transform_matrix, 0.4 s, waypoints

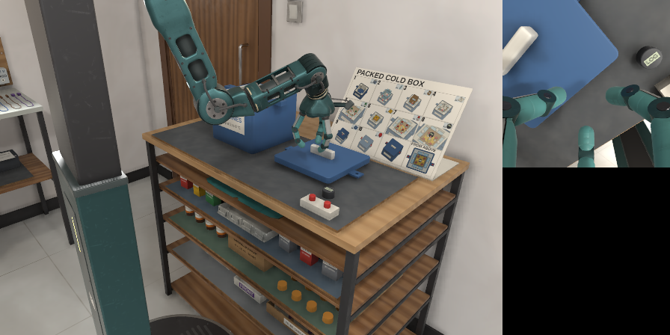R 496 -84 988, 0 2 -100, -90 -43 -1, 50, tips 0 -33 152, 28 16 153, -29 17 152. Base. Camera -265 -881 1438, 50 75 -44, 83 -56 0
matrix: 0.429 -0.903 -0.003 0.496 -0.903 -0.429 0.024 -0.084 -0.022 -0.008 -1.000 0.988; gripper: 0.050; thumb: 0.000 -0.033 0.152; index: 0.028 0.016 0.153; middle: -0.029 0.017 0.152
base: 0.000 0.000 0.000

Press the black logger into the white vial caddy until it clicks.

matrix: 0.261 -0.965 0.001 0.466 -0.965 -0.261 0.002 -0.190 -0.002 -0.002 -1.000 0.932; thumb: 0.000 -0.033 0.153; index: 0.029 0.016 0.153; middle: -0.029 0.016 0.152
